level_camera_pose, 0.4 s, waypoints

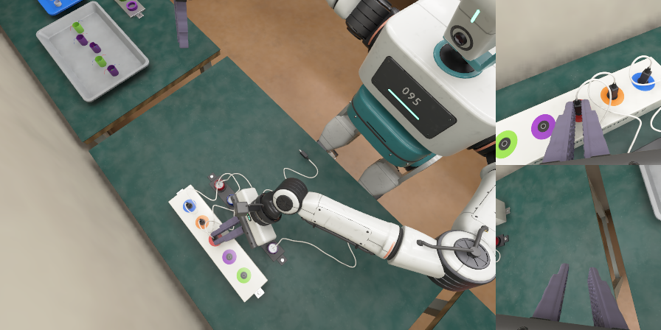R -198 591 587, -11 89 -43, -32 38 87, 30. L -88 709 42, -65 71 -28, -39 0 92, 11. Base. Camera 1562, -1 95 33, 100 1 0
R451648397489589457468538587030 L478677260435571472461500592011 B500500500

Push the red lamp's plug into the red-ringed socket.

L478676260434570472461500592030
